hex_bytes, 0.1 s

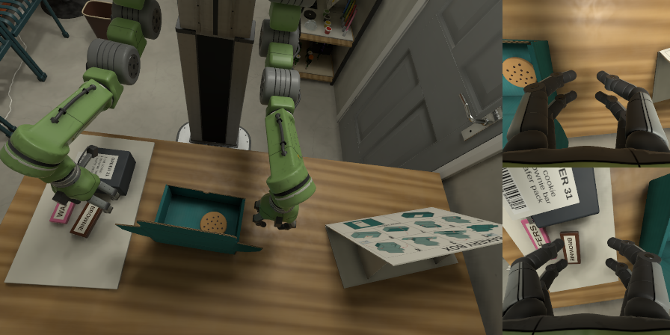R -317 695 223, 1 100 -1, 96 -1 -26, 64, tips 18 -40 146, 18 40 146, -18 40 146, -18 -40 147. L 156 703 188, 7 100 -1, 99 -7 -13, 29, tips 18 23 146, 18 -22 146, -18 -23 147, -18 23 146. Base. Camera 1637, 12 89 44, 99 -13 0

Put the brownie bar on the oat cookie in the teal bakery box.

77077885A8008008007ED800800800800800800800800800800800800800800800800800800C4C800800800800800800800800800800800800800800800
